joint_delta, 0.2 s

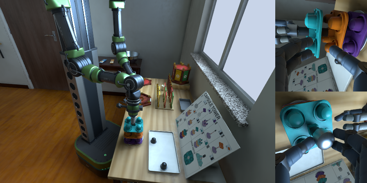R joints -3 6 89 -14 -88 -115, 487 -171 182, -19 37 -91, -42 80 42, 27, tips 0 -19 145, 12 27 146, -12 24 146. L joints -27 -7 68 42 -31 -63, 435 -84 117, 51 -85 -15, -8 13 -99, 27, tips 0 23 146, 12 -22 147, -12 -22 146. Torso joints 792. Base. Camera 809 -675 722, -44 73 -53, 85 53 3

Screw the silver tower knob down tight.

R503474529485424770485t500503499i500496499m500496500 L500500500500500500501m500500500 B500500500
